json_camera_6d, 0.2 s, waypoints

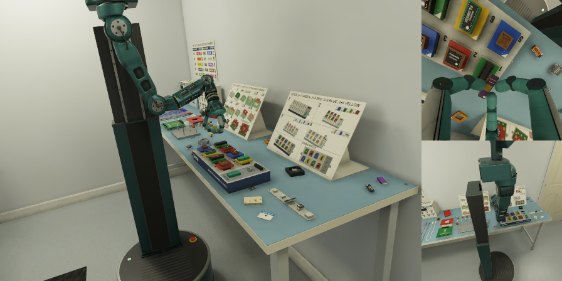R 32 -37 1329, 11 94 32, -37 -26 89, 17, tips 0 -21 137, 13 8 136, -13 8 136. Base. Camera 509, -11 -94 -32
{"arm": {"position": [0.032, -0.037, 1.329], "rotation": [-0.921, 0.213, -0.325, -0.374, -0.258, 0.891], "gripper": 0.017, "thumb": [0.000, -0.021, 0.137], "index": [0.013, 0.008, 0.136], "middle": [-0.013, 0.008, 0.136]}, "base": [0.000, 0.000, 0.000]}

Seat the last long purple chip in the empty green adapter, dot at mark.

{"arm": {"position": [0.033, -0.036, 1.327], "rotation": [-0.921, 0.213, -0.327, -0.376, -0.261, 0.889], "gripper": 0.003, "thumb": [0.000, -0.018, 0.135], "index": [0.012, 0.006, 0.135], "middle": [-0.011, 0.007, 0.134]}, "base": [0.000, 0.000, -0.001]}
